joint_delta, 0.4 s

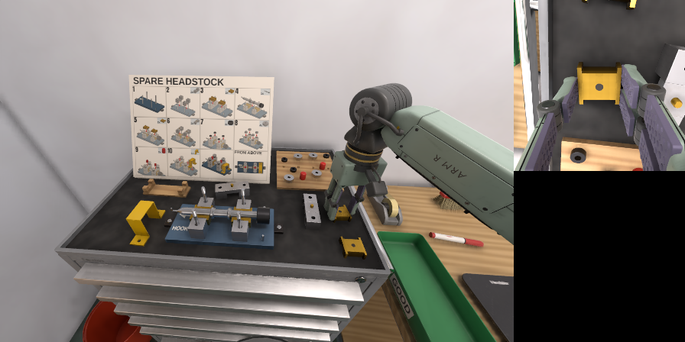R joints 87 105 -66 115 -66 105 -153, 580 -177 989, 0 0 -100, -13 99 0, 41. Torso joints 605. Base. Camera 243 6 1348, 79 5 -61, 7 -100 0

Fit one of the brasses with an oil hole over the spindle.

R483534539485546520533490 B500500500
